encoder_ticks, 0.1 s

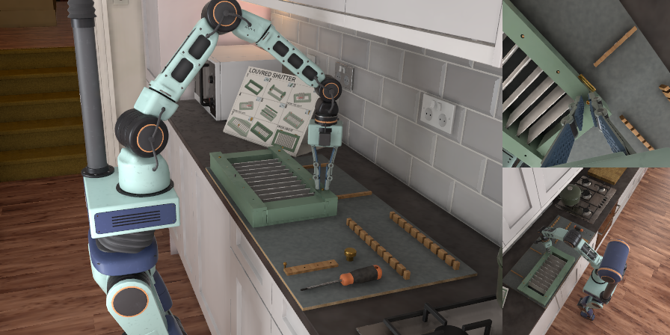R joints -16 35 -22 97 16 51 -74, 545 -5 89, 0 -1 -100, 88 -47 0, 13. Torso joints 424. Base. Camera -135 -1335 712, 30 88 -36, 95 -32 1
1868,2447,1799,3154,2225,2625,1202,13,424,0,0,2048

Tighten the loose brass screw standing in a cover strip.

1878,2437,1798,3169,2223,2623,1190,13,424,0,0,2048
